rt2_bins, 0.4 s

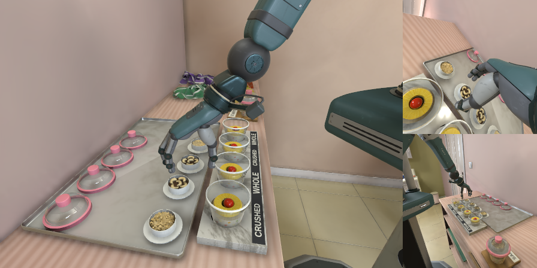R 153 510 106, 0 -1 -100, 21 98 -1, 70, tips 15 4 124, 21 89 125, 4 90 125. Base. Camera -215 596 375, 85 -25 -46, -30 -95 -2

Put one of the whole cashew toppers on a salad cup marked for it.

0 156 146 108 129 128 117 87 128 130 128 128 127 128 128 127 128 128 128 128
